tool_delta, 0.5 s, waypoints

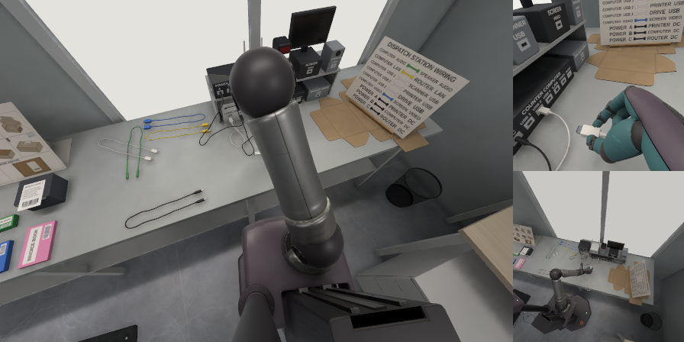R 97 636 598, -24 75 62, 93 0 37, 3, tips 16 34 124, 16 60 125, 7 45 62, -10 43 56, -22 42 51. Base. Head -6 61. Camera 753, 0 87 49, 100 0 0

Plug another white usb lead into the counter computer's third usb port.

R509497503496500505497t502511497i502488496m500500501r500501499l500500500 B500500500
